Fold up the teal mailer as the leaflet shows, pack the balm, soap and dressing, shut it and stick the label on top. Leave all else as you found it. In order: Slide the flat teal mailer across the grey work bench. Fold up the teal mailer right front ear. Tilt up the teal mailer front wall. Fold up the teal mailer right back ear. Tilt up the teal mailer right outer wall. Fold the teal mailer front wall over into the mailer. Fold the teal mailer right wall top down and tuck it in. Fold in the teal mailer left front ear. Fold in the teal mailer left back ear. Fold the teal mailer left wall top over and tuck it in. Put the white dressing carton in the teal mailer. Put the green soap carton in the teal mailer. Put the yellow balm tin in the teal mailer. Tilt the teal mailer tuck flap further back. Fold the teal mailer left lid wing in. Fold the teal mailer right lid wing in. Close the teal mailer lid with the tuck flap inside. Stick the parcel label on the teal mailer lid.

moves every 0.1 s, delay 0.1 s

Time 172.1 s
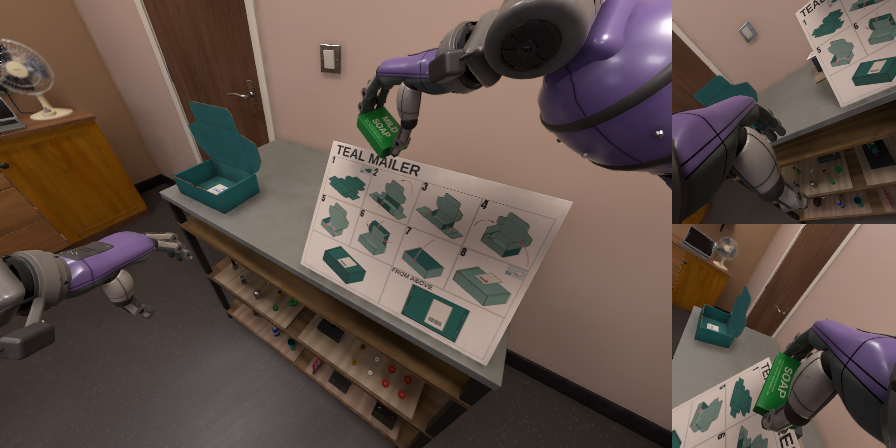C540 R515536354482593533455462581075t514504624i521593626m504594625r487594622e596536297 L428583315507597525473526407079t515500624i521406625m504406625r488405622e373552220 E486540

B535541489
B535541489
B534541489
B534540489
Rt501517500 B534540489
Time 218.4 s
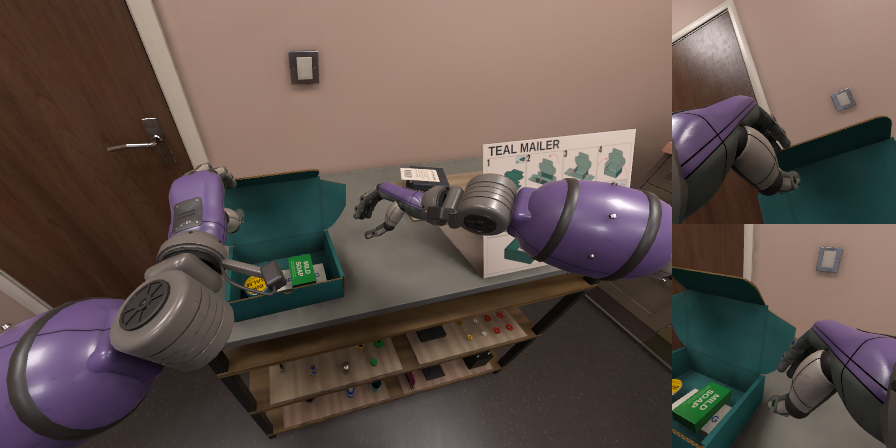C540 R512583353440579510472468590033t515523625i521571626m504571625r487572621e608548281 L452558335498557582535577447034t515477624i521429626m504429625r488429621e396574253 E486540

R504494509494513513500 L470505496497500481500e478494471
R504494508494513513500 L471505496497501481500e479492471
R504494508494513513500 L471505496496501481500e480489470
R504494508494514513500 L470506496496500481500e481487469
R504494508495514513500 L470506497497500482500
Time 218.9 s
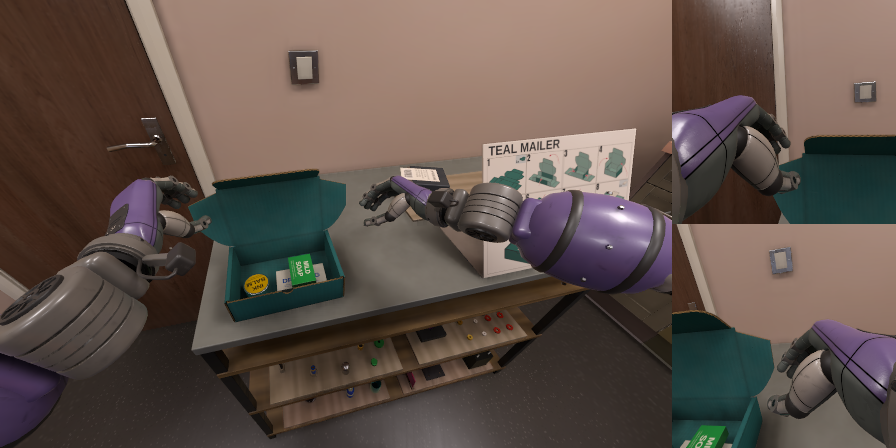C540 R514578358426565518502475597033t515523625i521571626m504571625r487572621e609553279 L437561333520559578559556442034t515477624i521429626m504429625r488429621e385568236 E486540

R504495508495514513500 L472508498497500482500
R503495508495513513500 L473510499497500481500
R502495511497513514500 L474513502497500481500
R500495514501512514500e490523500 L476516504497501481500
R496497517507509512500 L478519508498501482500
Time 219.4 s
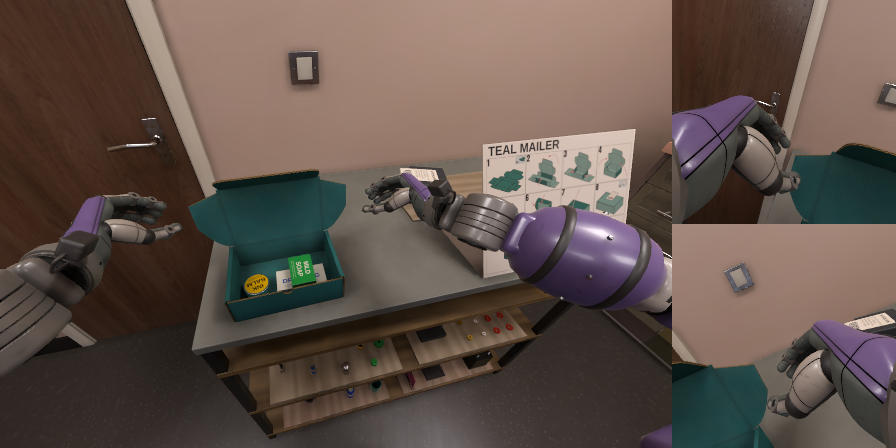C540 R515575364418546534530484594033t515523625i521571626m504571625r487572621e606562278 L424566333540553575574530439034t515477624i521429626m504429625r488429621e379562223 E486540

R493498518512506511500 L479521513502501483500
R492501518515503508500 L483518519509501488500e507517496
R492502516515501505500 L487514523515501494500
R495502510510500503500 L493509522517500499500
L497505518515500502500
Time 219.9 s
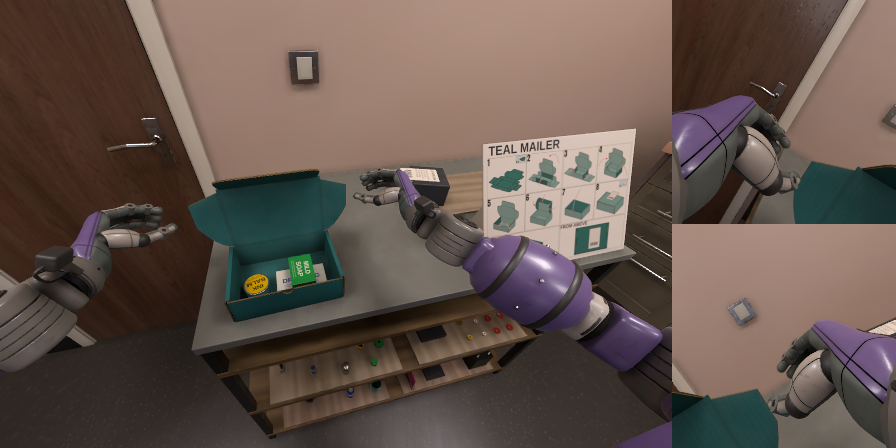C540 R512574372415527546537469587033t515523625i521571626m504571625r487572621e595580276 L416573343550531581577526442034t515477624i521429626m504429625r488429621e385573221 E486540

L499503510509500502500
L500501503503499501500
hold
hold
R500501500
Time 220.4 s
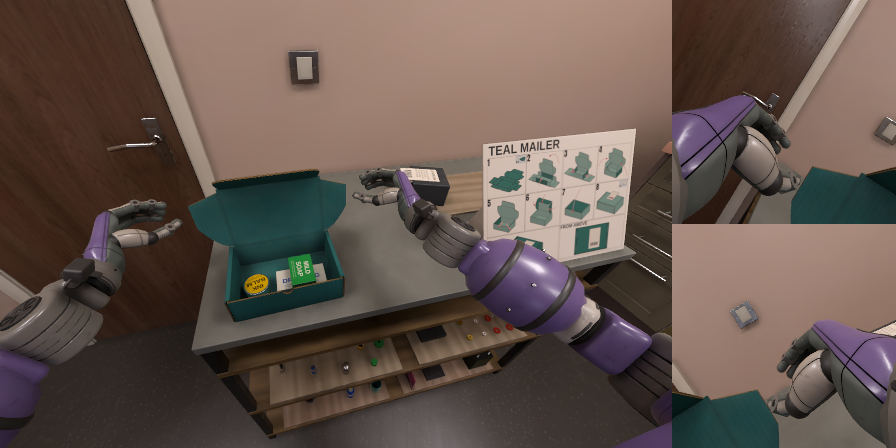C540 R512574372415526546537468587033t515523625i521571626m504571625r487572621e594581276 L416574346549526583577532445034t515477624i521429626m504429625r488429621e389579222 E486540

hold
hold
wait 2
R491500499498501499500 L509500504498500500500
R481499498496501499500 L518500509496499499500
R476499498495501499500 L522499511495499499500e503498520
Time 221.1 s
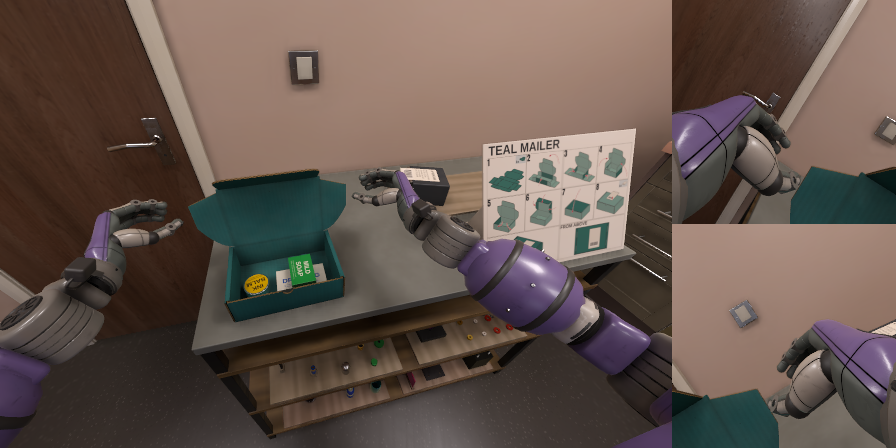C540 R509574372416528546538470587033t515523625i521571626m504571625r487572621e592581278 L418574347549527583577531444034t515477624i521429626m504429625r488429621e389580225 E486540

R477500498495501498500t500504500i500496500m500497500r500498500 L522499510495499499500t500498500i500503500m500502500r500502500e503498520
R482500497496501498500t500507500i500494500m500495500r500495500 L518499507496499499500t500496500i500506500m500504500r500504500
R486500496i500494500m500495500 L515500504497499500500m500504500r500504500
R489499496499500499500t500506500i500494500m500495500r500495500 L511500502498499501500t500497501i500506500m500504501r500504500
R490499496498501498500t500505500i500494500m500495500r500495500e496498506 L510500502498500501500t500497501i500506500m500504501r500504500
